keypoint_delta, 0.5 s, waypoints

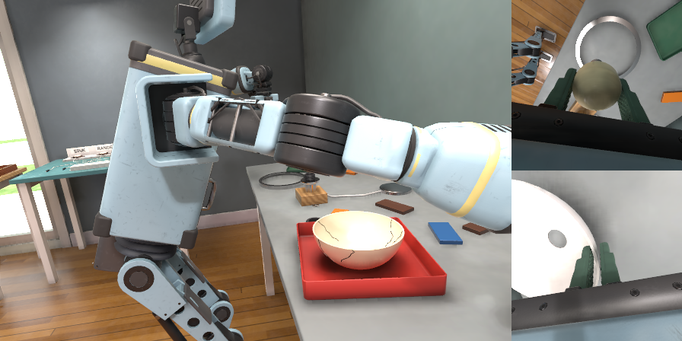R 403 364 367, 20 97 9, -88 22 -42, 11. L 30 170 1383, -1 100 0, 89 1 46, 55. Base. Camera 438, -3 26 96, 100 10 0

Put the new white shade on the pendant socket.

R500485500490502495509497504 L500500500495500498504500502 B500500500
